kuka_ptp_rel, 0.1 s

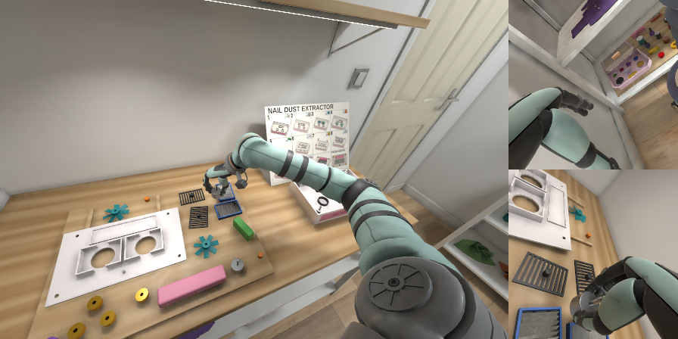R joints 45 64 -28 106 92 -75 25, 539 -246 879, 0 1 -100, 80 61 0, 24, tips 13 21 104, 17 57 105, 3 58 105. L joints -37 25 -17 81 39 9 -22, 70 331 469, 0 0 -100, -100 0 0, 81, tips 13 10 103, 18 -89 104, 3 -89 105. Torso joints 194. Base. Head -37 31. Camera 161 -55 1324, 58 -52 -63, -59 -80 11

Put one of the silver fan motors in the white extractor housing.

R: PTP_REL {A1 -4.06, A2 3.62, A3 2.67, A4 1.62, A5 0.85, A6 2.35, A7 -0.66}
R: GRIP(9.2)
